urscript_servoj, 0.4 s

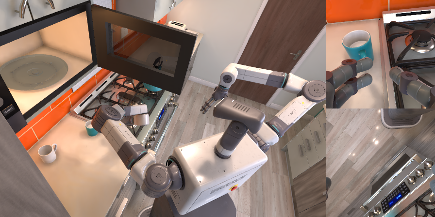R joints -1 130 17 125 -49 79 127, 320 -259 430, 0 0 -100, 0 100 0, 126, tips 0 -75 146, 12 74 147, -12 74 147. L joints 98 22 -127 86 -137 83 27, 628 258 153, 62 60 -50, 64 -76 -12, 21, tips 0 20 143, 12 -18 145, -12 -18 145. Torso joints 437. Camera -227 451 1166, 60 -39 -70, -41 -90 15
servoj([-0.0195, 2.2617, 0.2989, 2.1751, -0.8602, 1.3748, 2.2212]) # right
rq_move(0) # right
set_thumb([0.000, -0.075, 0.146]) # right
set_index([0.012, 0.074, 0.147]) # right
set_middle([-0.012, 0.074, 0.147]) # right
servoj([1.7033, 0.3854, -2.2156, 1.5046, -2.3986, 1.4568, 0.4705]) # left
rq_move(213) # left
set_thumb([0.000, 0.020, 0.143]) # left
set_index([0.012, -0.018, 0.145]) # left
set_middle([-0.012, -0.018, 0.145]) # left
set_torso([0.437])

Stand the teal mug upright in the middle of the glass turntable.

servoj([-0.0168, 2.2598, 0.2980, 2.1771, -0.8602, 1.3759, 2.2221]) # right
servoj([1.4995, 0.2461, -2.2157, 1.1144, -2.4039, 1.5522, 0.5424]) # left
rq_move(188) # left
set_thumb([0.000, 0.026, 0.145]) # left
set_index([0.012, -0.025, 0.146]) # left
set_middle([-0.012, -0.025, 0.146]) # left
